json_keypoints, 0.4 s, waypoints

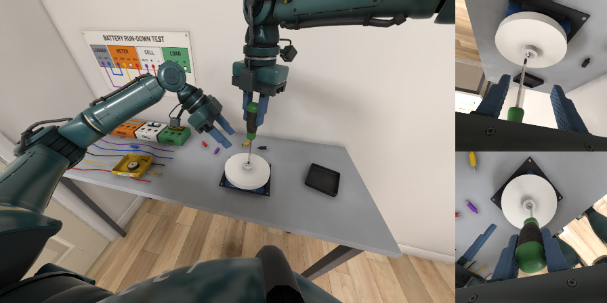R 466 43 1058, -1 -1 -100, -50 -87 1, 29. L 471 110 982, 6 -65 -76, 100 8 2, 56. Base. Camera 111 21 1243, 74 19 -65, 25 -97 0
{"right": {"points": [466.7, 44.1, 1177.6, 478.1, 64.7, 1057.4, 453.8, 22.3, 1057.8]}, "left": {"points": [463.4, 187.7, 1073.5, 508.8, 112.9, 983.0, 433.3, 106.8, 981.9]}, "base": [0.0, 0.0, 0.000]}

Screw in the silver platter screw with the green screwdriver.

{"right": {"points": [468.2, 45.7, 1177.2, 472.3, 53.8, 1057.1, 462.7, 36.2, 1057.3]}, "left": {"points": [463.5, 187.6, 1073.2, 508.9, 112.8, 982.8, 433.4, 106.7, 981.6]}, "base": [-0.1, 0.0, 0.000]}
